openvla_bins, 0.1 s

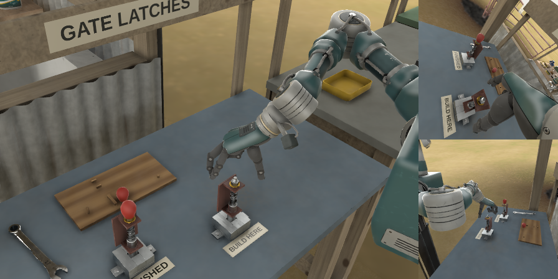R 63 80 975, -5 79 61, -100 -6 -1, 96, tips 16 -11 123, 23 102 126, 6 103 126, -10 40 66, -21 40 59. Base. Camera 837, 5 -79 -61

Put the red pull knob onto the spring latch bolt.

128 128 128 128 128 128 255 128 128 128 128 128 128 128 128 128 128 128 128 128 127 128 128 128 128
